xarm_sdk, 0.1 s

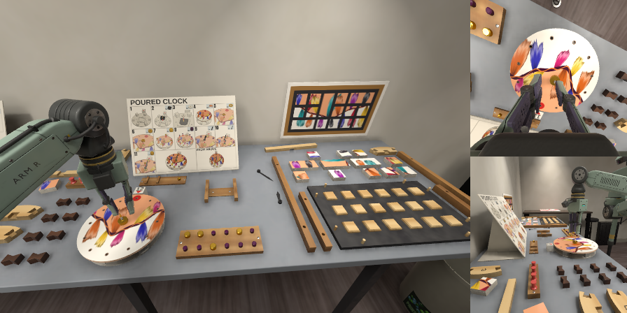R 600 288 973, 0 0 -100, -43 90 0, 25. Base. Camera 245 -2 1363, 83 -2 -55, -2 -100 0
arm.set_servo_cartesian([600.0, 287.7, 972.8, 179.9, 0.1, -154.6])
arm.set_gripper_position(179)
base.move(0.0, 0.0, 0.0)

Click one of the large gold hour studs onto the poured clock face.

arm.set_servo_cartesian([596.5, 264.8, 972.9, 179.9, 0.1, -145.1])
